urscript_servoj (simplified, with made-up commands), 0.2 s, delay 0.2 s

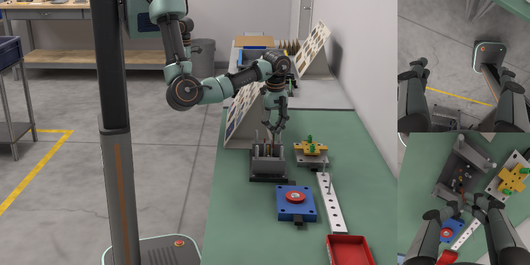R joints -3 30 111 34 -101 -4, 408 -339 161, 6 7 -100, 96 27 8, 0, tips 0 -7 145, 12 8 147, -12 4 146. L joints -43 72 130 49 -68 131, 254 370 155, 0 0 -100, 0 -100 0, 126, tips 0 75 145, 12 -74 147, -12 -74 147. Torso joints 919. Base. Camera -177 -1666 783, 21 89 -40, 97 -24 -2
right: servoj([-0.0606, 0.5221, 1.9392, 0.5949, -1.7548, -0.0741])
right: rq_move(255)
right: set_thumb([0.000, -0.007, 0.145])
right: set_index([0.012, 0.008, 0.147])
right: set_middle([-0.012, 0.004, 0.146])
left: servoj([-0.7467, 1.2510, 2.2755, 0.8489, -1.1943, 2.2920])
left: rq_move(0)
left: set_thumb([0.000, 0.075, 0.145])
left: set_index([0.012, -0.074, 0.147])
left: set_middle([-0.012, -0.074, 0.147])
set_torso([0.919])
set_base([0.000, 0.000, 0.0000])

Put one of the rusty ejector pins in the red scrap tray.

right: servoj([-0.0349, 0.5767, 2.0054, 0.6660, -1.8237, -0.0126])
right: set_thumb([0.000, -0.004, 0.144])
right: set_index([0.012, 0.004, 0.145])
left: servoj([-0.7479, 1.2527, 2.2758, 0.8488, -1.1924, 2.2938])
set_base([0.000, 0.000, 0.0002])
